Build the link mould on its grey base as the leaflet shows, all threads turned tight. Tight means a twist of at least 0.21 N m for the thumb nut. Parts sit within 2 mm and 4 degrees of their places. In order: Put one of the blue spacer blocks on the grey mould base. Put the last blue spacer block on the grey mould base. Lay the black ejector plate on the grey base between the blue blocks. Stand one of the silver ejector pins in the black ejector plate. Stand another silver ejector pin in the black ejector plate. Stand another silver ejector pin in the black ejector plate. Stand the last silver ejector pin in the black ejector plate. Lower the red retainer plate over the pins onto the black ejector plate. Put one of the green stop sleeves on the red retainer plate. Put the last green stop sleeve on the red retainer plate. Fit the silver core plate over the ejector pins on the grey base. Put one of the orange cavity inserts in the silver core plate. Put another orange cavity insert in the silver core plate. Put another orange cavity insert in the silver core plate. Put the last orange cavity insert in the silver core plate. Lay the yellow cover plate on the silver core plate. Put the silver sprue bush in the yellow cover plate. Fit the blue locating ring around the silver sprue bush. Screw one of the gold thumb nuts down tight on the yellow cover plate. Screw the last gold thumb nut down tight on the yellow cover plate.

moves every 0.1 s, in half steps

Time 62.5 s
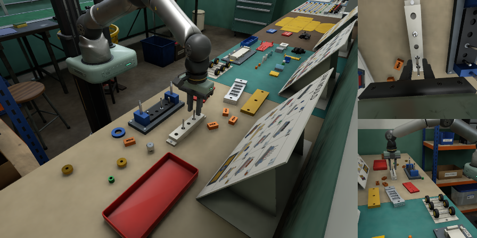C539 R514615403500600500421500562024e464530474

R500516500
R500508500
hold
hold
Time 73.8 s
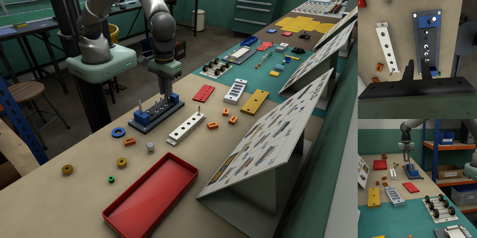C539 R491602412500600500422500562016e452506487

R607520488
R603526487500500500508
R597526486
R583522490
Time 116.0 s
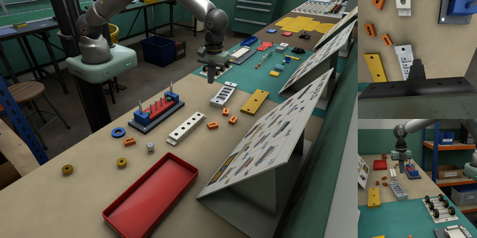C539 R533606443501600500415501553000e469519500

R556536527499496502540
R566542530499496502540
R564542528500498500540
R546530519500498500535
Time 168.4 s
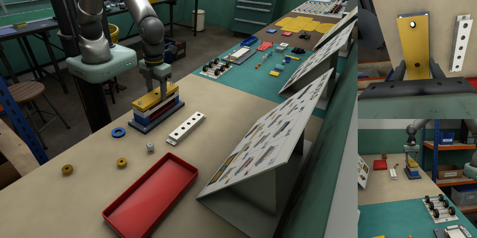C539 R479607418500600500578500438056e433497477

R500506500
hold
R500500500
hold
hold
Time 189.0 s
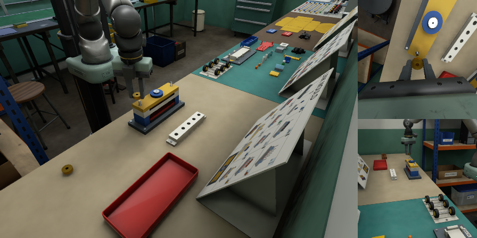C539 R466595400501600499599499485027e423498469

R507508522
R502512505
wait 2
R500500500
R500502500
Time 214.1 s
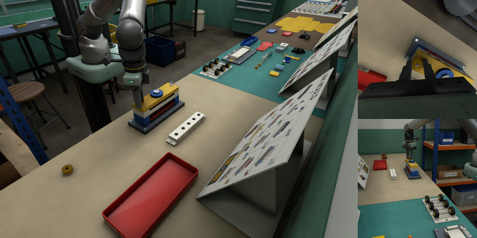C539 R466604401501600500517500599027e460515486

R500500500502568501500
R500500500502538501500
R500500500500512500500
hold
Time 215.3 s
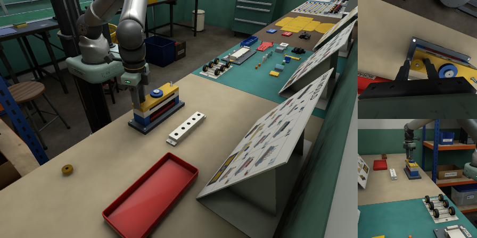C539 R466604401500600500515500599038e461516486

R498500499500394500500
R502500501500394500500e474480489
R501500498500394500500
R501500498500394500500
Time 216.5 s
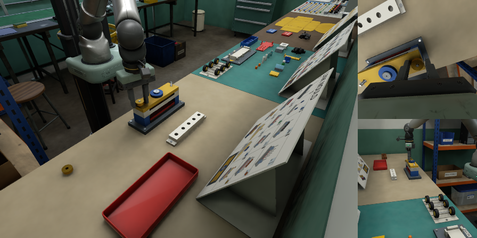C539 R466604401500600500424500435038e442503477

R500500500500394500500
R500500500500394500500e477494487
R502500501500394500500
R502500501500392500500
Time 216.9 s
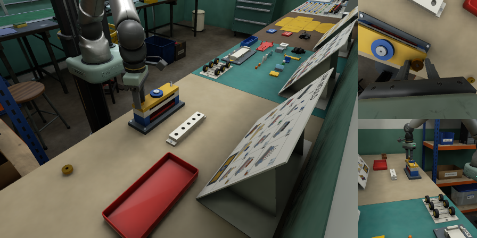C539 R466604401500600500495500400038e436501474

R498500499500394500500
R499500502500394500500
R501500503500394500500
R500500500500404500500
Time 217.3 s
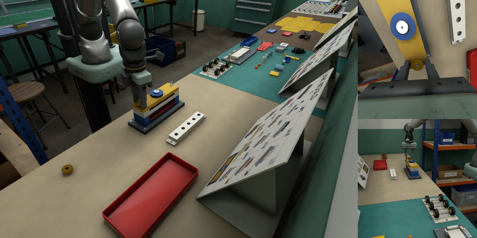C539 R466604401500600500568500427038e430500470

R498500499500420500500
R500500500500446500500e493498495
R500500500500476500500
hold
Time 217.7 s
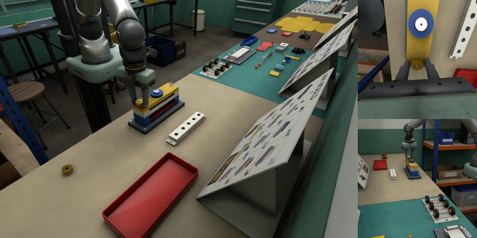C539 R466604401500600500589500453038e427500469

hold
R499500502500502500462
hold
R500500500
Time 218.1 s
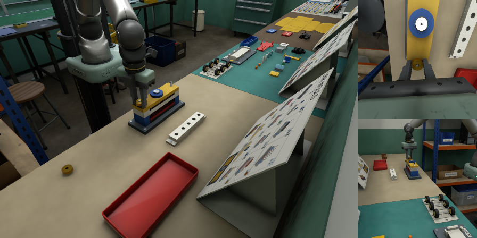C539 R466604401500600500588500453027e427500469

hold
R500500500500508500500
R500500500500544500500
R500500500500584500500
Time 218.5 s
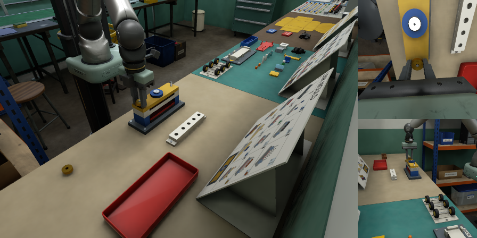C539 R466604401500600500575500434027e428500469

R500500500500602500500
R500500500500606500500
R501500498500606500500
R501500498500606500500
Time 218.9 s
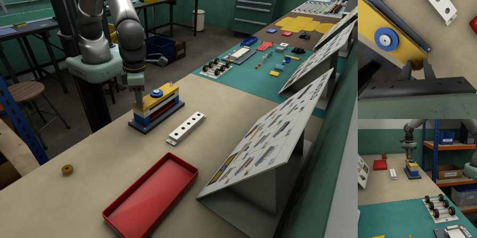C539 R466604401500600500504500400027e433501472

R501500498500606500500e532508518
R501500498500606500500
R501500498500606500500
R501500498500606500500
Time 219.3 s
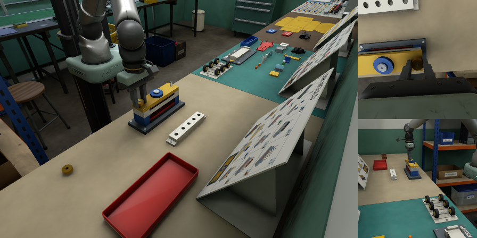C539 R466604401500600500431500428027e440502476

R501500498500606500500
R501500498500606500500
R501500498500606500500e532516516
R501500498500606500500
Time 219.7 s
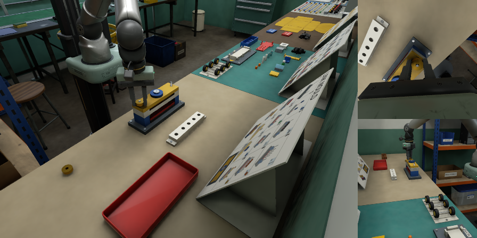C539 R466604401500600500400500501027e446505479

R500500500500606500500
R500500500500606500500
R500500500500606500500
R500500500500606500500e535524515
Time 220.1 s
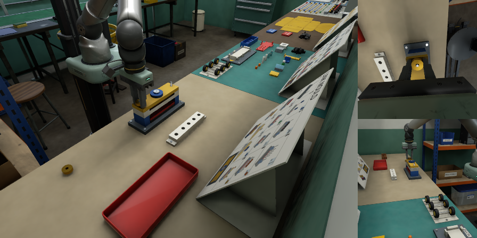C539 R466604401500600500431500573027e452508482

R500500500500606500500
R500500500500602500500
R500500500500588500500
R500500500500572500500
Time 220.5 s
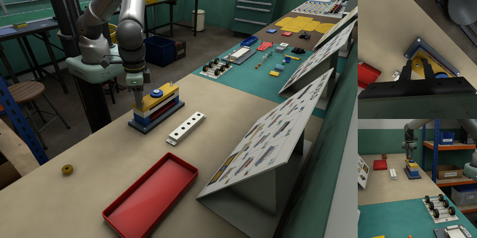C539 R466604401501600500496500600027e458513485

R500500500500558500500
R500500500500550500500
R500500500502536501500
R500500500502524501500
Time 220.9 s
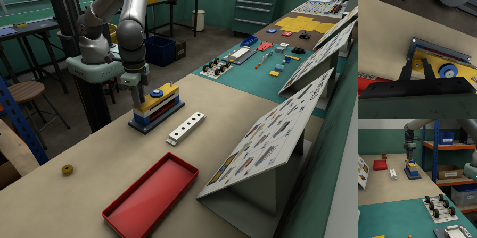C539 R466604401500600500528500596027e461515486

R500500500500518500500
R500500500500518500500e509508503
R500500500500518500500
R500500500500518500500
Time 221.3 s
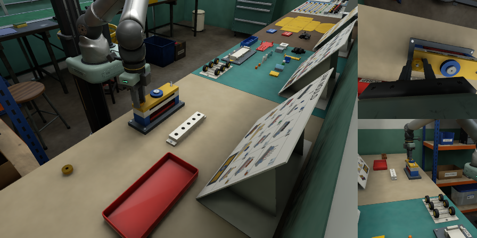C539 R466604401500600500540500592027e462517487

R500500500500518500500
R500500500500518500500
R500500500500518500500
R500500500500518500500
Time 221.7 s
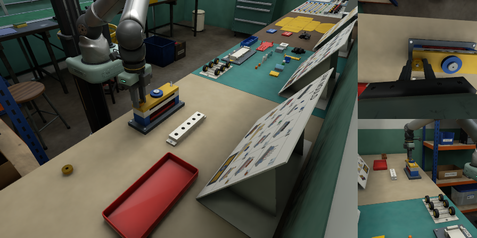C539 R466604401500600500551500586027e463518487

R500500500500520500500
R500500500500518500500
R500500500500512500500
R500500500500498500500
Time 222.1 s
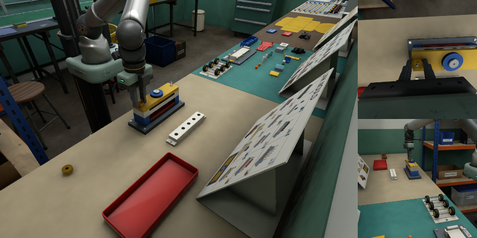C539 R466604401500600500558500581027e464518487

hold
hold
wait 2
R500500500500514500500
R500498500500528500500
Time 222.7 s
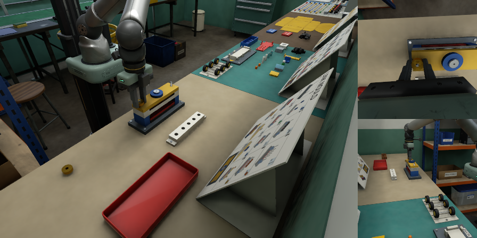C539 R466604401500600500560500580027e464518487

R500498500500522500500
R500498500500510500500
hold
R500500500500500500500
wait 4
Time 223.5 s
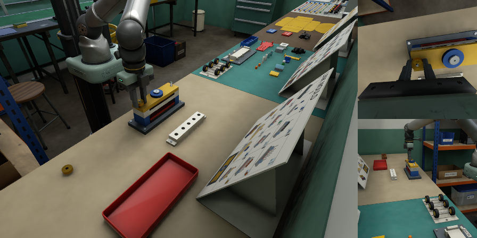C539 R466604401500600500566500575027e464519488

R500500500500508500500
R500500500500514500500
R500500500500512500500
R500500500500508500500
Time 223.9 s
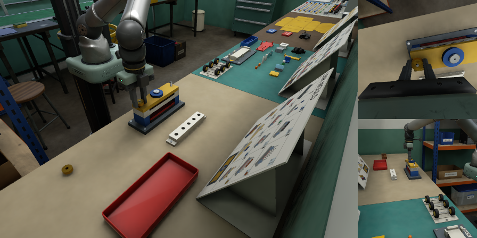C539 R466604401500600500569500572027e465519488

hold
hold
R500500500500504500512
hold
hold
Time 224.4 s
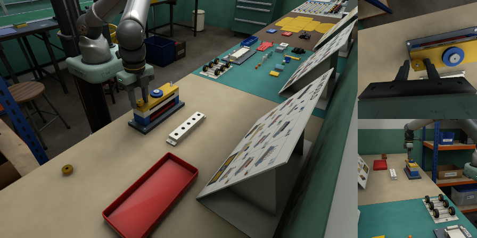C539 R466604401500600500570500571039e465519488

hold
R500492500500500500500
R500480500500494500500
R494466493500480500500
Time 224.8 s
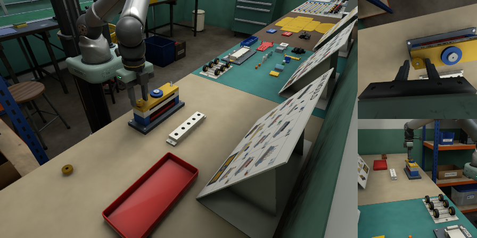C539 R466601401500600500568500574039e464518488

R487456484500460500500
R469466467500444500500
R449494447500436500500
R436518432500436500500
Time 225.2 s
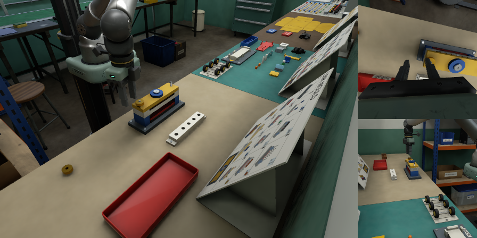C539 R458597392500600500531500595039e457514481

R431530426500438500500e464522423
R431534426500438500508e462528422
R431536426500438500500e458528423
R429534427500438500500e453530423
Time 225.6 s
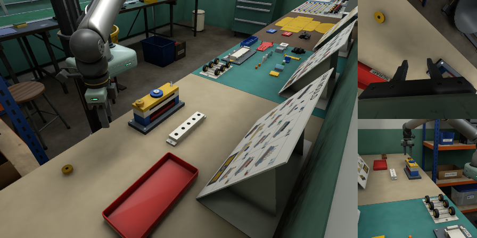C539 R442604375500600500484500599047e449520464

R429536427500438500500e448536426
R431536426501438498500e443542428
R431536426498438499500
R432534428498442499500
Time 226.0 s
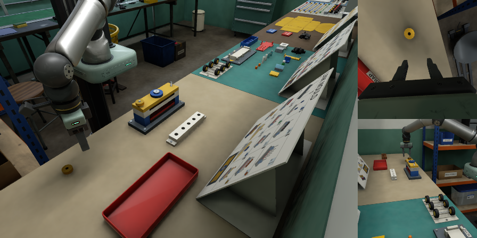C539 R427612359500600500441500581047e437529448

R439530435500446500500
R449524447500456500500
R468518465498472499500
R483510481498484499500
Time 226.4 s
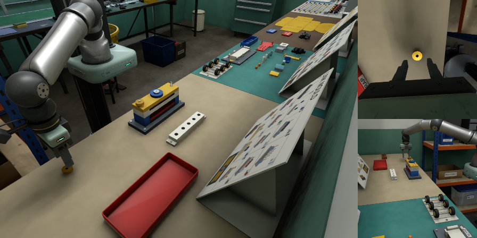C539 R418617349500600500421500561047e425539437

hold
hold
hold
R500500500
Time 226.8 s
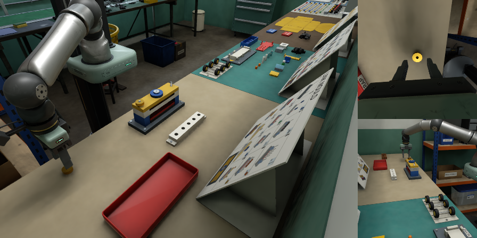C539 R418617349500600500420500560047e425539437

R500504500
R500510500
R500522500
R500536500
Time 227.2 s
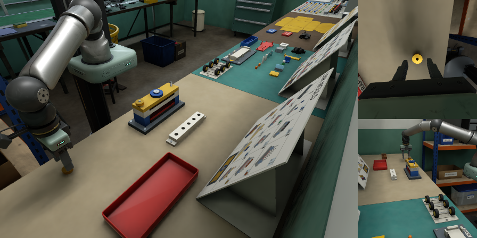C539 R417621349500600500420500560047e425540436

R500540500
R500532500
R500520500
R500512500500498500500
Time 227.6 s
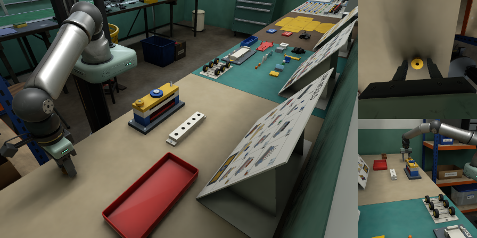C539 R417627349500600500420500560047e425543435

R500506500
hold
R500500500500500500460
R500500500500500500460
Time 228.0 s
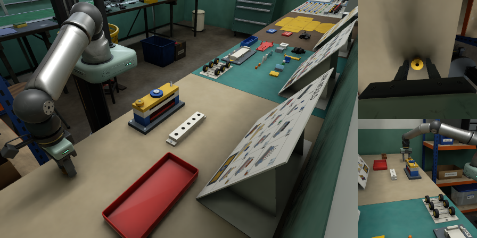C539 R417628349500600500419500559029e425544435

R500500500500500500460
R500500500500500500490
R500494500500498500490
R500482500500496500490
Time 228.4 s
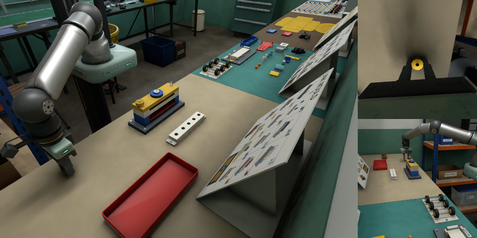C539 R417627349500600500419500558027e425543435

R504462506500482500500
R513442516500462500500
R530436534500448500500
R548446554500440500500e535430549
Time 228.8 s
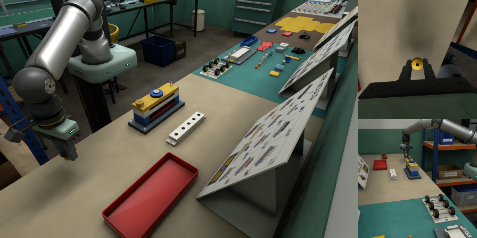C539 R422615354500600500405500531027e426534440

R563458568500438500500e543430558
R565464573502438501500
R566468575502440501500
R566470575500440500500
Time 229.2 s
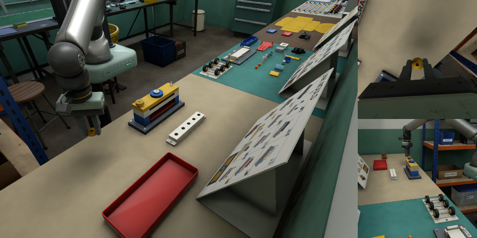C539 R436607370500600500401500484027e434519453

R566468575500440500500
R566468575502442501500
R568470576502442501500
R568470576500440500500
